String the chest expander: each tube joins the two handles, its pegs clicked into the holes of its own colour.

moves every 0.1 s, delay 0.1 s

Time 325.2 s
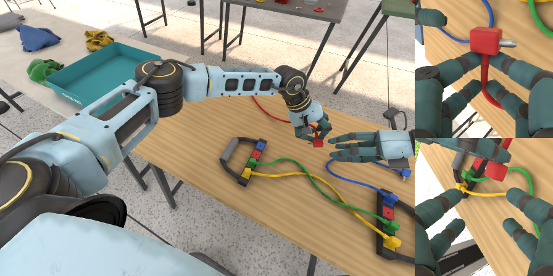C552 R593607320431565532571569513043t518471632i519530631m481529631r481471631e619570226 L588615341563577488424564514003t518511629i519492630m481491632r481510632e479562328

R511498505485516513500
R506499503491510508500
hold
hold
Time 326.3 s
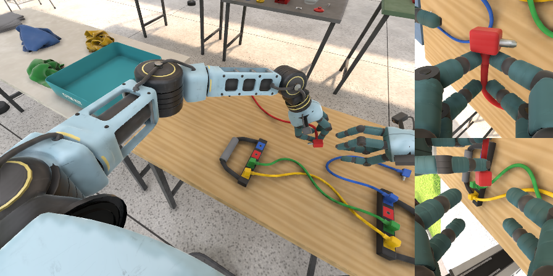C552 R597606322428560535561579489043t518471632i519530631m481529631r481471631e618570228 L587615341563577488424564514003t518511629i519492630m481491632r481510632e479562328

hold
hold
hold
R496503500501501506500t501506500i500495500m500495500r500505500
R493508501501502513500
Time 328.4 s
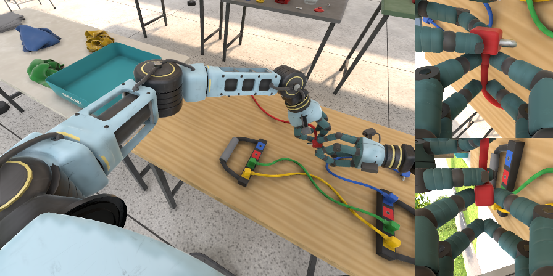C552 R587615327414533540532594490011t519487630i519514631m481504629r481495630e612581233 L587615341563577488424564514003t518511629i519492630m481491632r481510632e479562328

Rt500537471r500545448
Rt500537472m500456449
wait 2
Lt500467476i500545455m500548449r500452450
Lt500484490i500526481m500529477r500470477
Lt500508500i500494499m500495497r500504497
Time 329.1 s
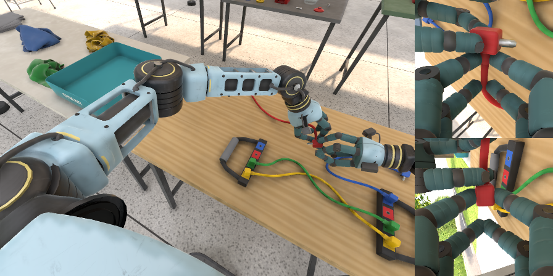C552 R587615327414533540532594490010t519488630i519514631m481504629r481496629e612581233 L587615341563577488424564514004t518512629i519492630m481490632r481510632e479562328

Lt500517501i500480501m500481499r500518499
R499499499500501500500 Lt500519502i500477501m500479500r500521500
R499499499 L498499499t500512502i500482502r500519501
Lt500503501i500493501m500494501r500507501
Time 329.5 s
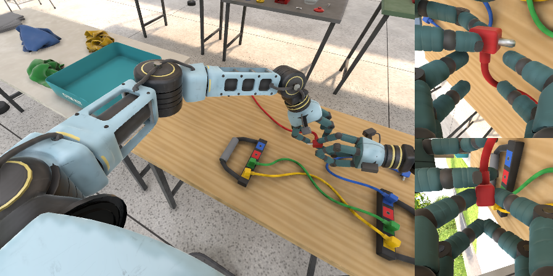C552 R587615327415533540532594490010t519488629i519515631m481504629r481496629e612581233 L587615342563577488424564514038t518528631i519474631m481474631r481526631e479562328

Li500499500m500499500r500501500
L498499499i500501500m500501500r500498500
L497498499t500499500
L493492500i500501500
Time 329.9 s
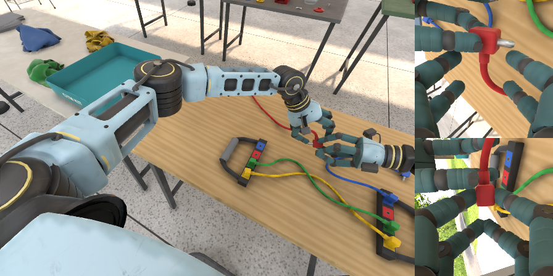C552 R587615327415533540532594490010t519488629i519515631m481504629r481496629e612581232 L587615341563577488424564514042t518529631i519471631m481471631r481529631e479562328

L486484501
R500499497501499498500 L479476503
R504500495502498496500t500536473i500449447 L472472503501502501500
R512501489505497489500 L464475503505506503500
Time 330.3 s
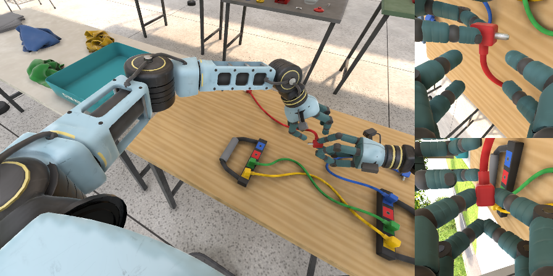C552 R587615327415534540533594490010t519488629i519515631m481504629r481496629e612581232 L583610342563577488424564514041t518529631i519471631m481471631r481529631e475560329

R524502482509494481500 L455483501510513507500
R533503475513492474500 L447492499515520511500
R540504471515489470500 L442499497519526514500
R542505469515487468500 L439502496520529516500
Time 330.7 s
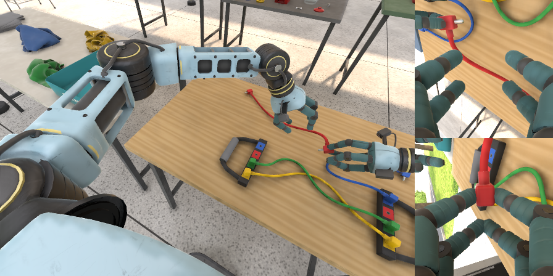C552 R595616321421547539552585502010t519488629i519515631m481504629r481496629e616579228 L568605343555583489423555533041t518529631i519471631m481471631r481529631e464555332

R543505469514485467500 L437504497519531517500
R543505469513483467500e512481480 L436505497517532518500
R543505469512482468500 L436506497516533518500
R543505469510481468500 L436505497514534518500
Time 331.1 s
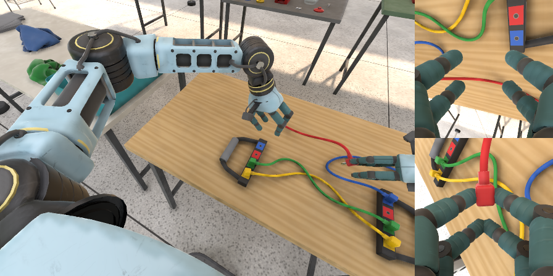C552 R610619311436568536577559526010t519488629i519515631m481504629r481496629e620574220 L548606342536593493433532567041t518529631i519471631m481471631r481529631e454551333

R542506469509479468500 L436505496512535519500
R542506469507478469500 L437505497510535519500
R542506469505477469500 L438506496508534519500e479493496
R542506469503476470500i500449446 L446505497507530517500e482494496
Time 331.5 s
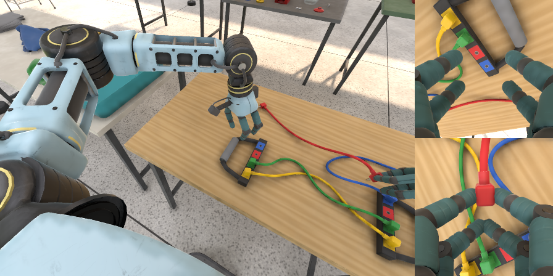C552 R625621301455584531583526549010t519488629i519515631m481504629r481496629e623569213 L527608341515599496460510591041t518529631i519471631m481471631r481529631e444548332

R543506469502475470500 L459504498505523513500e485494496
R538506472501477473500 L474502498503514509500
R531507477500481478500 L486501499501507505500
R520506485499487484500
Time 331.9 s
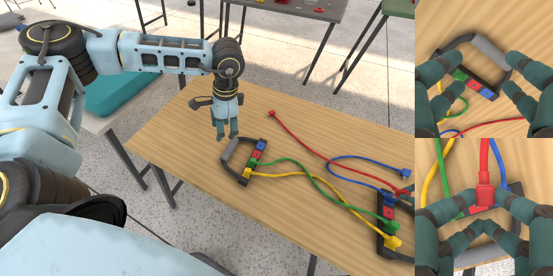C552 R640624290479595523569497572010t519488629i519514631m481504629r481496629e624565206 L514609341501600500483500599041t518529631i519471631m481471631r481529631e438546331

R511503492499493491500
hold
R500500499500499499500 L499500499
R499499499
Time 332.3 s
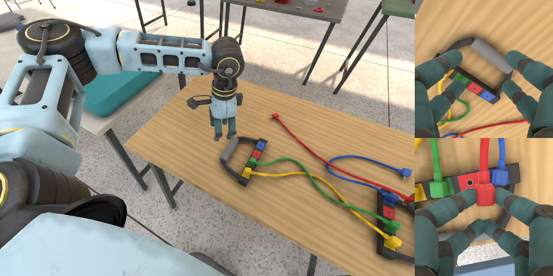C552 R643625288485597522564493576010t519488629i519514631m481504629r481496629e624565205 L514609341500600500484500599041t518529631i519471631m481471631r481529631e438546331

hold
R499499499
hold
R498501499
R495505497499501499500
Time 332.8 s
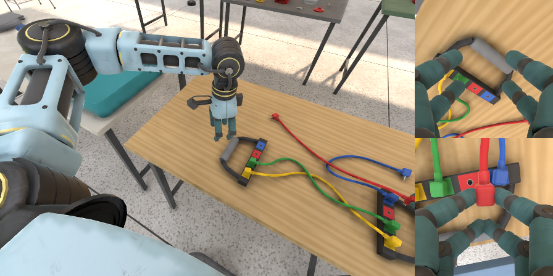C552 R643625288485596522564493577010t519488629i519514631m481504629r481496629e624565205 L514609341500600500484500599041t518529631i519471631m481471631r481529631e438546331

R491511495498502499500t499536474i500449445
R487517493497504499500
R486521492497504499500e499502496
R490520494e499502499
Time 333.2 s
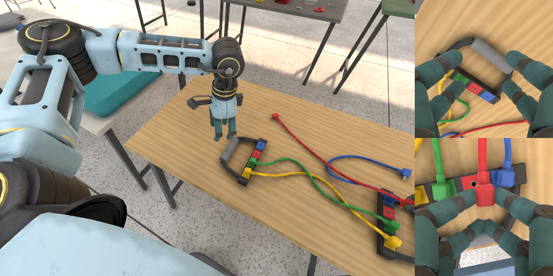C552 R641629287487597520566494575010t518488630i519514631m481504629r481496629e624566203 L514609341500600500484500599041t518529631i519471631m481471631r481529631e438546331

R494517497
R497515499
R498513499
R499512499
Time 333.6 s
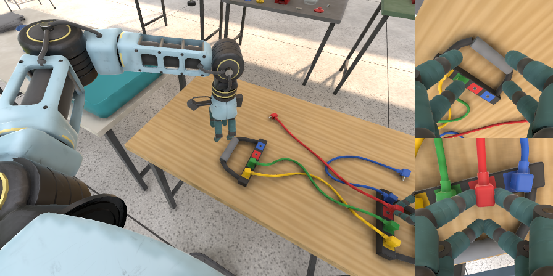C552 R639635286487597519567495574010t518488630i519514631m481504629r481496629e624567204 L514610341500600500484500599041t518529631i519471631m481471631r481529631e438546331

R499513499
R499516499
R499516499
R500515499
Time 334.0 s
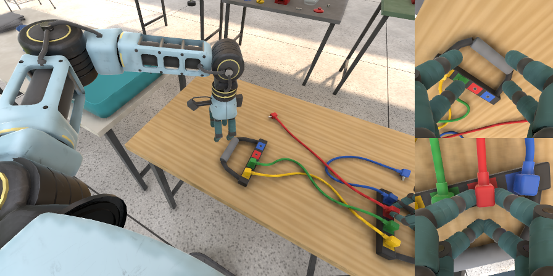C552 R639638286487597520567494574010t518488629i519514631m481504629r481496629e624568204 L514610341500600500484500599041t518529631i519471631m481471631r481529631e439546331

Rt501537472i500449448
R499505499
R499500499
R499495499
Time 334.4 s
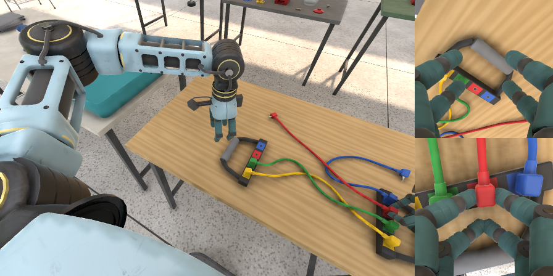C552 R640640287487597520567494574010t518489629i519515631m481504629r481496629e624569205 L514610341500600500484500599041t518529631i519471631m481471631r481529631e439546331

R499492499
R499491499
hold
hold
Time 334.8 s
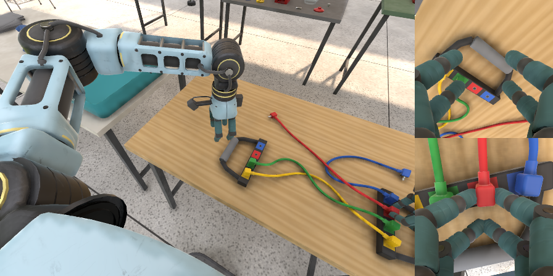C552 R639638286487597519567494574010t519489629i519515631m481504629r481496629e623568203 L514610341500600500484500599041t518529631i519471631m481471631r481529631e438546330

hold
hold
hold
hold
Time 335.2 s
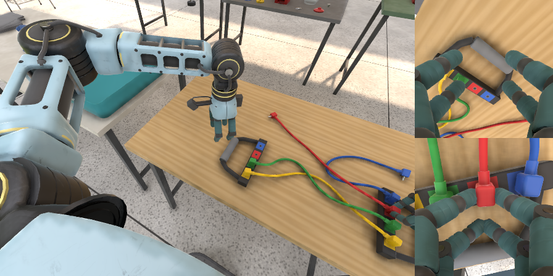C552 R639637286487597519567494574010t519489629i519515631m481504629r481496629e624568204 L514609341500600500484500599041t518529631i519471631m481471631r481529631e438546331

hold
hold
R499497500
hold
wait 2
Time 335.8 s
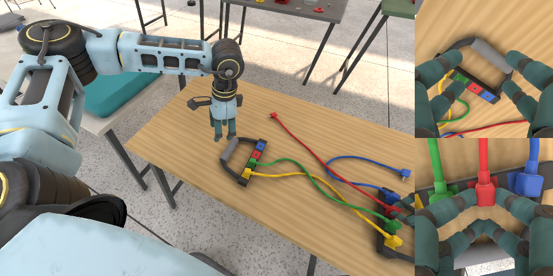C552 R639637286487597519567494574010t519489629i519515631m481504629r481496629e623568204 L514609341500600500484500599041t518529631i519471631m481471631r481529631e438546331

R499501499t500528483i500457468m500463468r500537467
R499503499t500509496i500485494m500487493r500513493
R498504499t500499500i500501500m500501500r500499500
R498503499t500497500i500503500m500503500r500497500
R499500499t500495500i500505500m500506500r500494500
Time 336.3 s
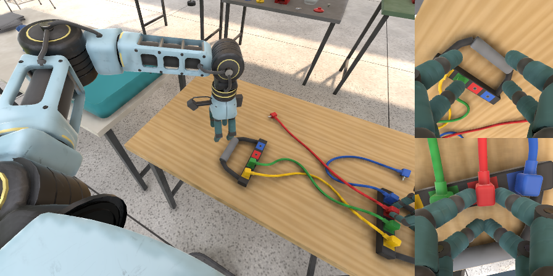C552 R639638286487597519567494574015t519486630i519517632m481506630r481493630e623568204 L514609341500600500484500599041t518529631i519471631m481471631r481529631e438546331

R499497499t500492500i500506499m500512500r500488500
R500490497t500494501i500504499m500511501r500489501
R501482496t500498501i500500499m500508501r500492501
R502471495i500498500m500505501r500496501
